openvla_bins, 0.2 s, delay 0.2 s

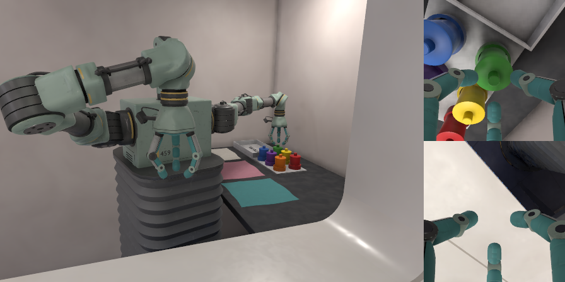R -83 66 675, -1 97 24, 81 -13 57, 44, tips 0 -30 146, 26 15 146, -26 15 146. L 382 4 1680, 3 97 24, 21 -24 95, 44, tips 0 30 147, 26 -15 147, -26 -15 147. Base. Camera 1396, 1 -97 -24

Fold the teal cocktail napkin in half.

126 128 127 128 102 120 79 128 128 128 128 128 128 128 128 128 130 126 116 128 149 133 79 128 128 128 128 128 128 128 128 128 128 128 128
